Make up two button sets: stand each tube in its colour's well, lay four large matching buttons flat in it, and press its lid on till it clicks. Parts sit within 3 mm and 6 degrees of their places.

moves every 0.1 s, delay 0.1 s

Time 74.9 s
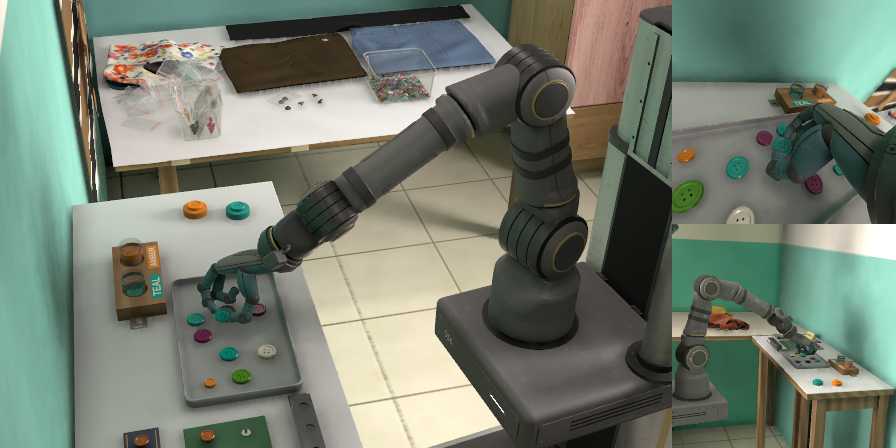C535 R461705490474589462418500557011t514522591i515555591m505537558e565638520

R449482525m500500498
R449486526t500502499i501496499
R451490525t500503498i501495498m500501498
R457497522
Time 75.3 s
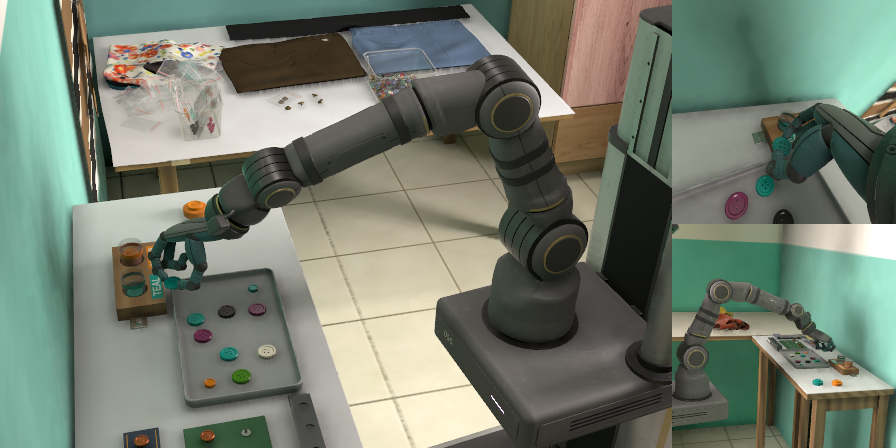C535 R444700499475589462418501557011t514522591i515555592m505537556e552642519

R467500517t500504498i501494498m500500498
R481502510t500505498m500500498
Rt500504498
Rt500502499i500496499
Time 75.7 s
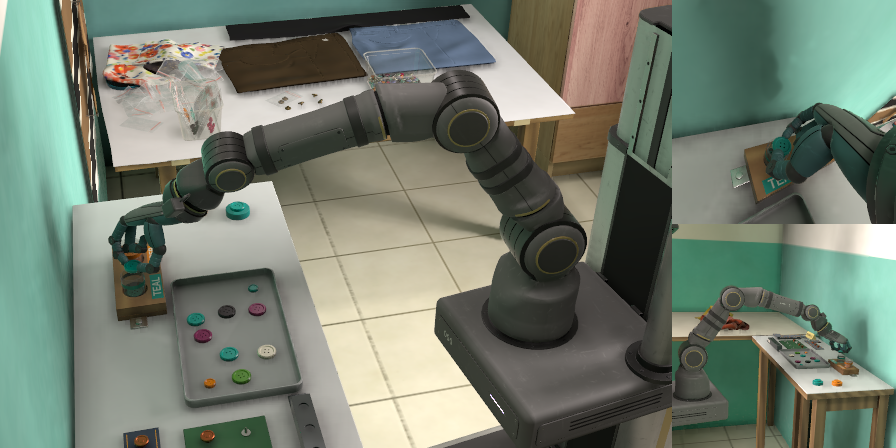C535 R433700505475589462418501557011t514522591i515554592m505537554e545647520

Ri500497499m500500501
hold
Rm500500502
hold
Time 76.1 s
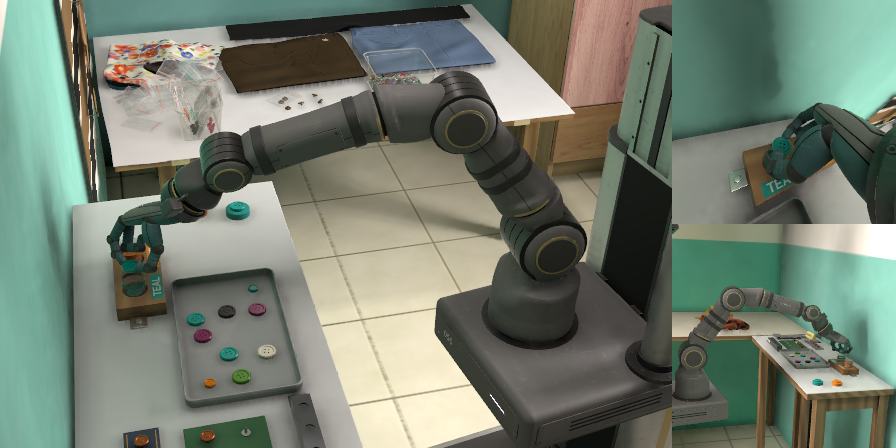C535 R433700504474589462418500557011t514522591i514555592m505537555e545646520

hold
hold
R500505499
R500509499
R500508499
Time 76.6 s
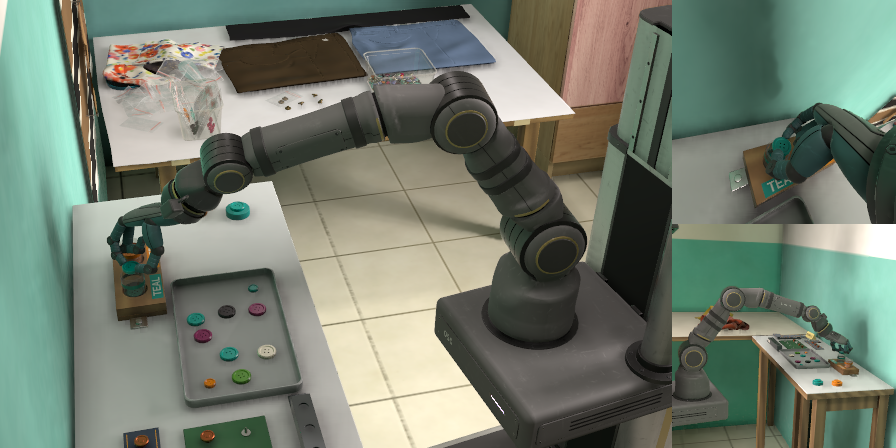C535 R433702504474589462418500557011t514522591i514555592m505537556e545647520

R500503500
hold
hold
Rt500501499i500498499
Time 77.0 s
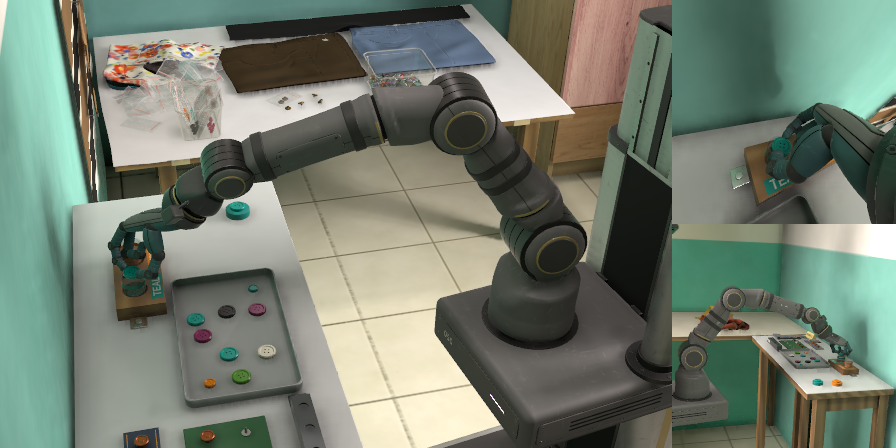C535 R434703504474589462418500557011t515522591i514555592m505537556e545647520

R500499500t499500500i500499500
R500498500t500499500i500501500
R501496500t500498500i500502500
R507493495t500497500i500503500
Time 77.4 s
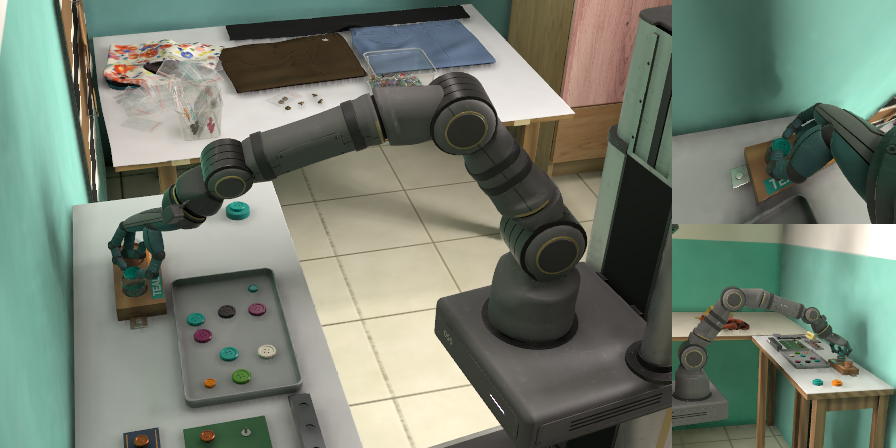C535 R434702504474589462418500557013t514521591i514556592m505537556e545646520

R516492488t499493500i499507500m500499503
R528494478500498500500t499495500m500500504
R537499471m500500505
R542505468500497500500i500502499m500500504
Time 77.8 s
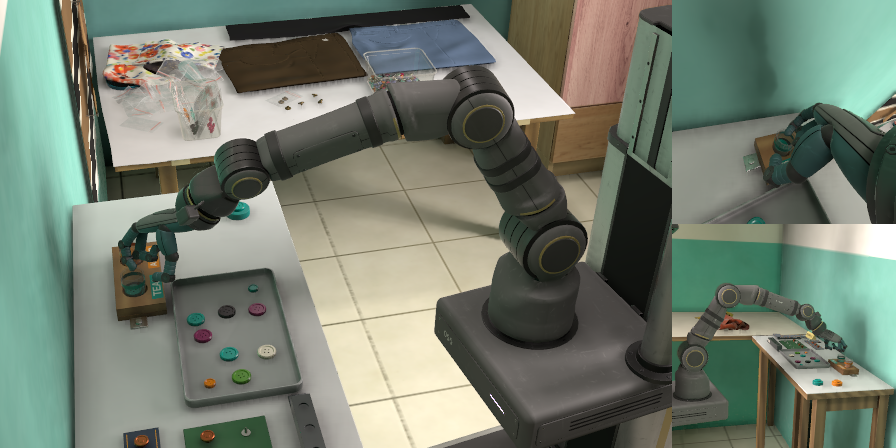C535 R445700495474589462417500555022t514516591i514562592m505537560e553642518

R543510467499497500500
R542512467499497500500
R542513467
R541512468500498500500
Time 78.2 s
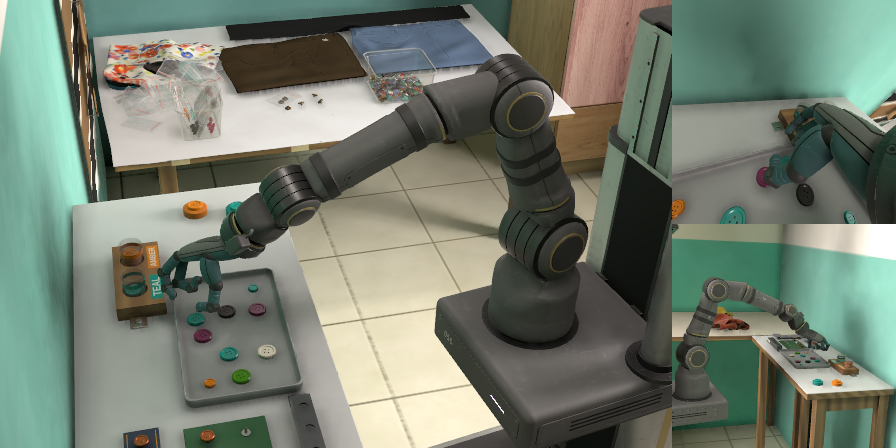C535 R461705483475588460415500553022t513516591i514563591m505537562e563638518

R539512470500497500500
R531509476
R522507483
R511504491
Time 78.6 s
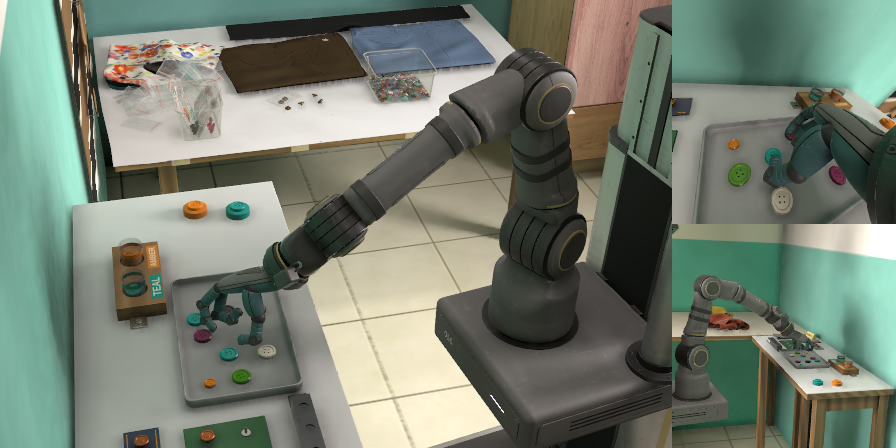C535 R472708474476588459414499550022t513516591i514563591m505537562e569637519

hold
R500500500
hold
hold
hold
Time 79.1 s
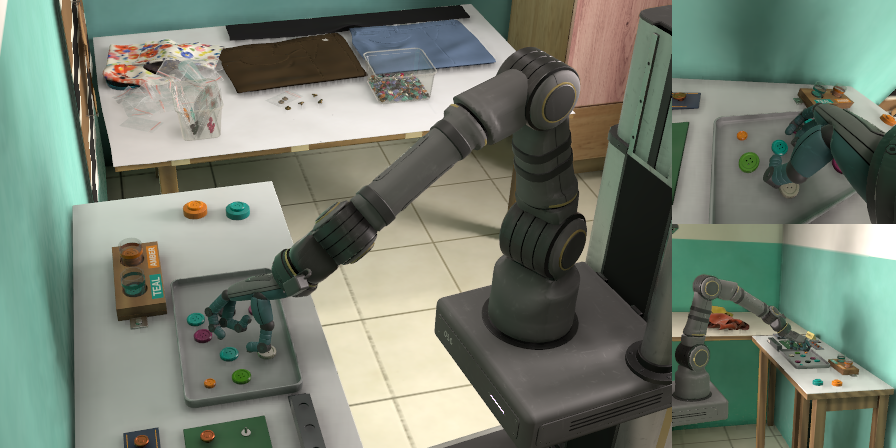C535 R472708474476588460414500550022t513516591i514563591m505537562e569637519

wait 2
R494506502500499500500
R489512504
R489516504
R494514502
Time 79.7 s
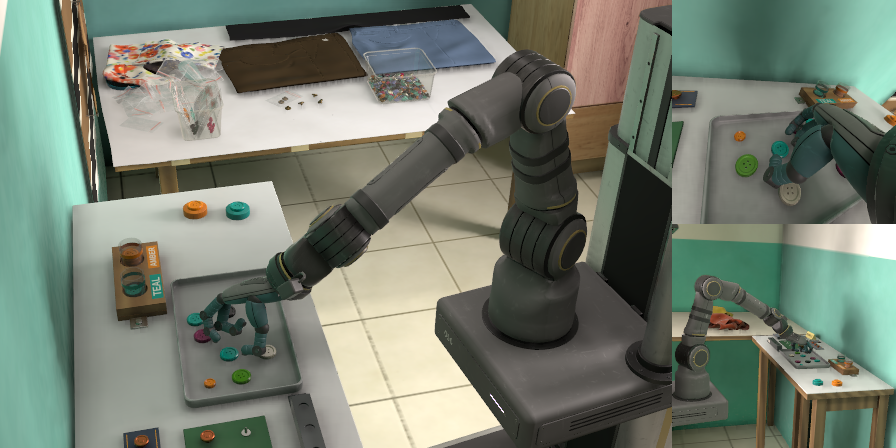C535 R469712475476588459413500550022t513516591i514563591m505537562e567638517

R499509501
hold
hold
hold
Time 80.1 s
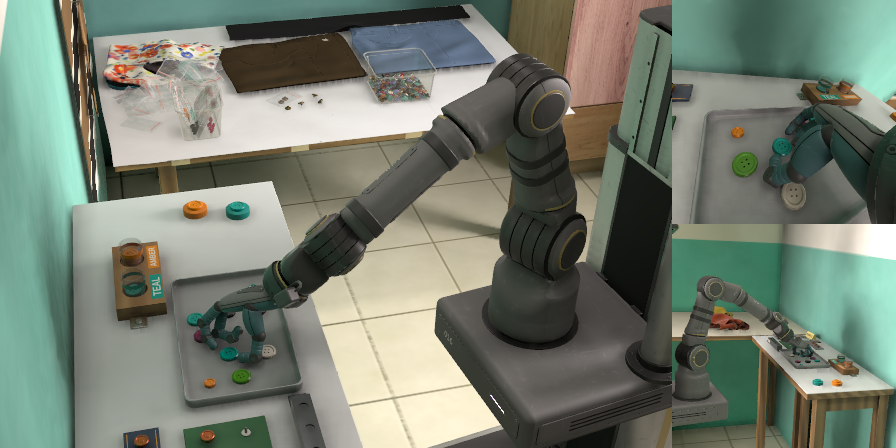C535 R469714475476588459413500550021t514516590i514562591m505537562e566638516

R499501500t500503499i500498500
Rt500505500i500495501
Ri500495500
Ri500495500
Rt500502500i501495500
Rt500502500i500495500
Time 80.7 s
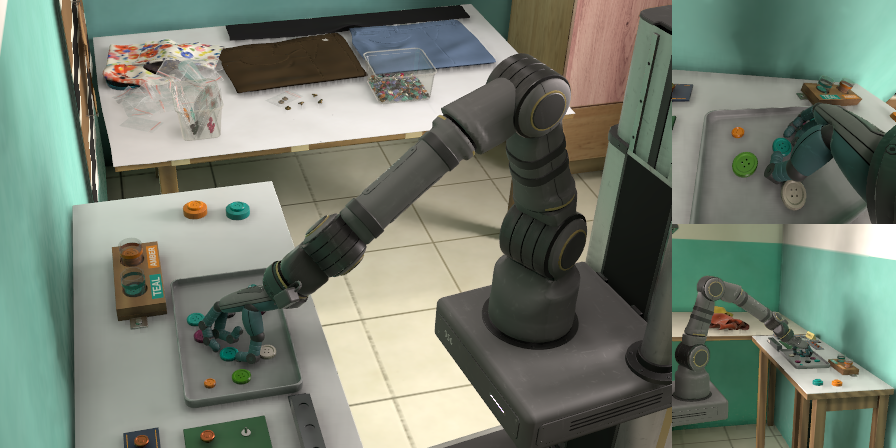C535 R469714475476588459413500550014t514520591i514556592m505537562e566638516

R499501501t500503500i500495500
R499500501t500504500i500495500
R499497501t500500499i500499499
R498493501t500502498i501497498m500500499
R493485505t500503498m500500497
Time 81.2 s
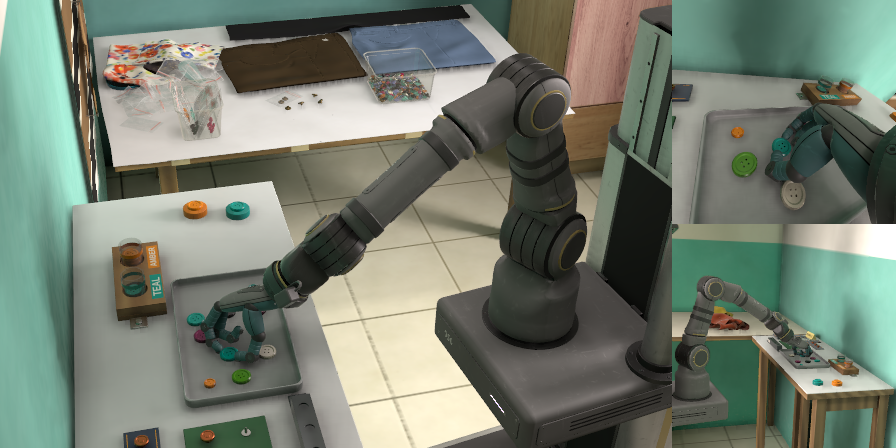C535 R469713475476588459413500550012t514520590i515553591m505537562e566638516

R485478512t500504499
R472476523t500502500m500500497
R460479532m500500497
R453482538
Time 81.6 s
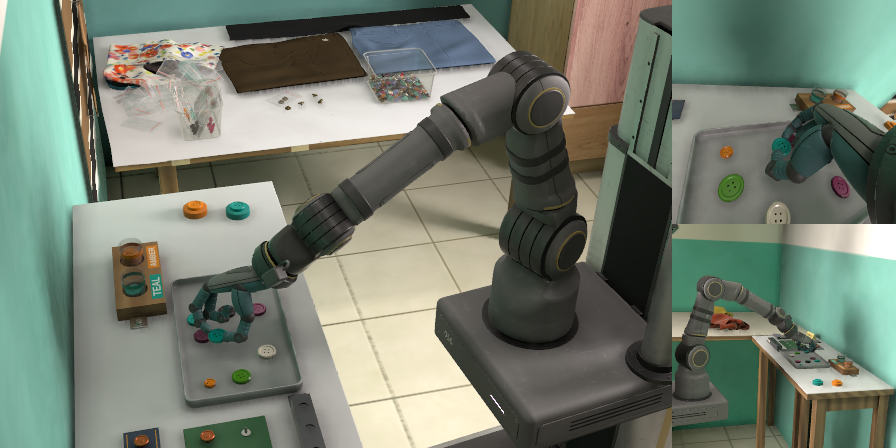C535 R462706480477588459413500550011t515522591i515554592m505537558e564638518

R451484540
R451486541i500496499
R452489540t499503498i500495498m500500499e465515512
R458495534t499502498i500496498
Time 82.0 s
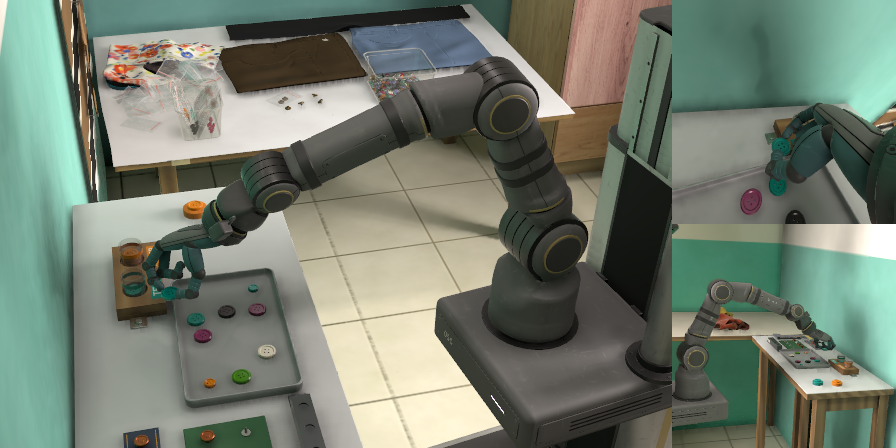C535 R442700497477588459413500550011t515522591i515554592m505537556e552643520

R467500527t500503498i501495498
R481501515m500501499
R492501507m500501498
Rt499502499i500496499m500500499
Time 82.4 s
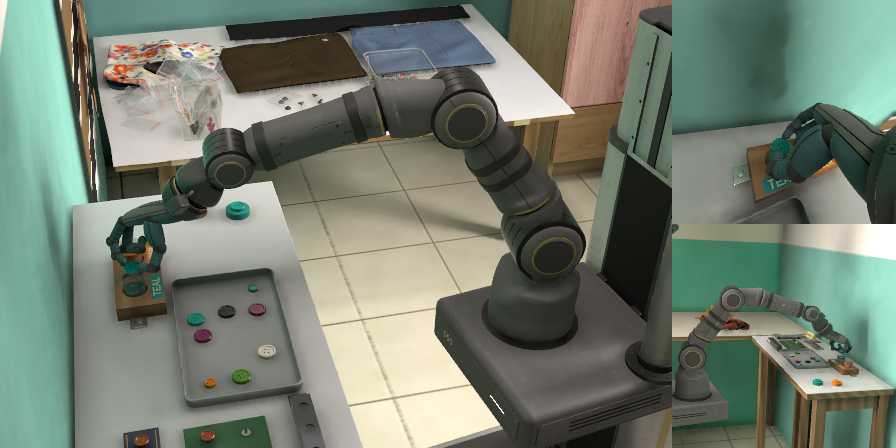C535 R433700504477588459413500550012t515522591i515554592m505538555e545647523

hold
Rm500500501
Ri501496498
hold
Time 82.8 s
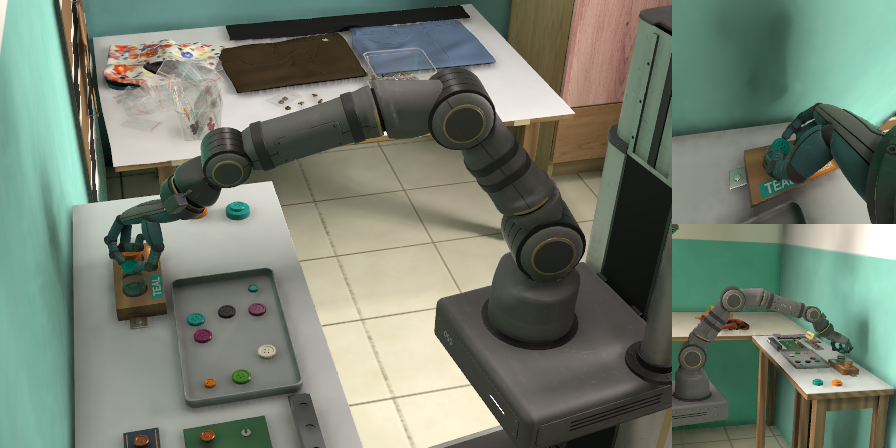C535 R433700504476588459413500550012t514522591i514554592m505537555e545646523

hold
hold
hold
hold
R500503500
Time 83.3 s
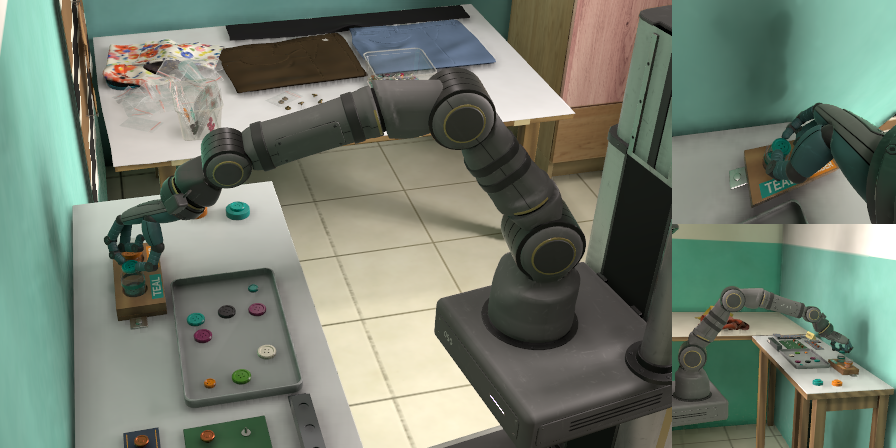C535 R433700504476588459413500550012t514522591i515554592m505538555e545646523

R501506499
R501507499
R500506500
hold
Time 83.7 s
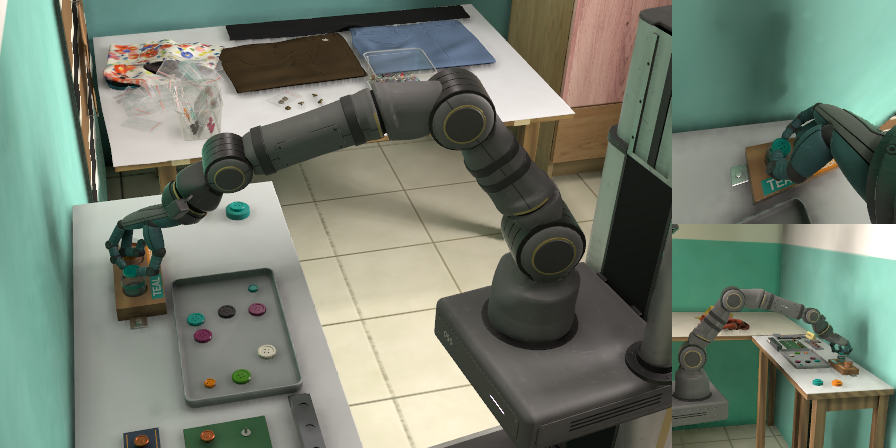C535 R433702504476588459413500550012t514522591i515554592m505538555e545647523

R500502501
R500501500500500499500
Rt500502498
Ri501495498
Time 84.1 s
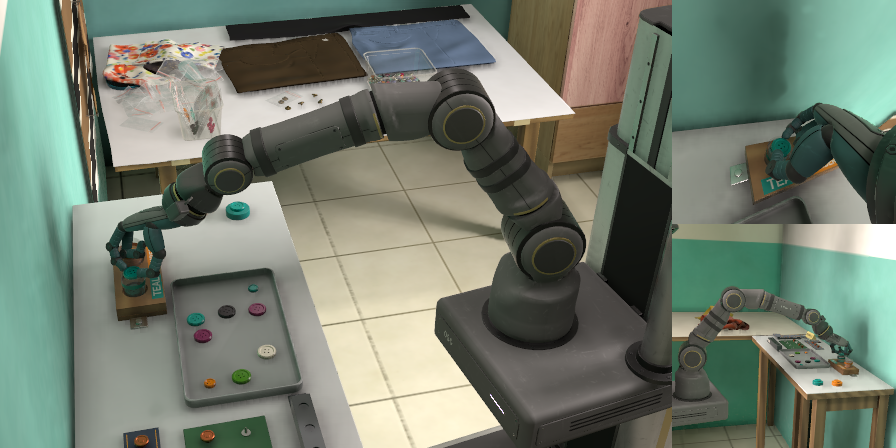C535 R434703504477588459413501550012t515522591i515554592m505538555e544647523

Rt500503498i501494498m500500499
Rt500502499i500496499
R500500500t500501500i500499500m500500501
R500499500t500499500i500501500m500500501
